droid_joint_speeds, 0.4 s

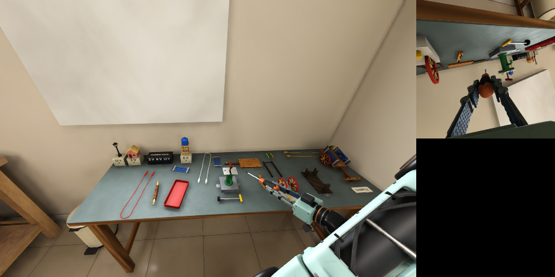R joints 80 44 7 123 80 74 14, 395 -271 120, 91 36 -23, -37 93 0, 32. Torso joints 307. Base. Camera 9 118 667, 84 -16 -51, -18 -98 0

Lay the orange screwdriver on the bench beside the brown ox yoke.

[0.14, 0.87, -0.03, -0.50, -0.11, 0.29, -0.36, 1.00, 0.000, 0.000, 0.000, 0.000]
